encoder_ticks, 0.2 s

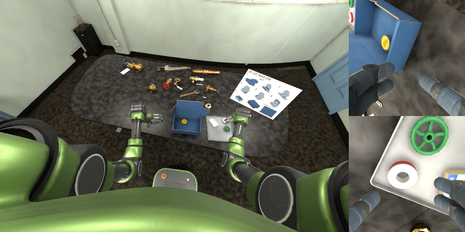R joints 19 16 74 -13 -49 -138, 624 -394 838, 19 17 -97, -63 78 1, 66, tips 0 -42 145, 12 41 147, -12 41 147. L joints 9 2 96 6 -96 -79, 513 180 877, 25 -68 -69, -24 65 -72, 30, tips 0 24 146, 12 -23 147, -12 -24 147. Torso joints 706. Base. Camera 101 7 1695, 50 6 -87, 13 -99 0
2263,2227,2886,1900,1488,482,66,0,-42,145,12,41,147,-12,41,147,2154,2073,3135,2116,953,1154,30,0,24,146,12,-23,147,-12,-24,147,706,0,0,2048

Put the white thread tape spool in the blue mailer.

2270,2241,2848,1922,1527,447,66,0,-42,145,12,41,147,-12,41,147,2155,2072,3136,2116,953,1154,30,0,24,146,12,-23,147,-12,-24,147,706,0,0,2048
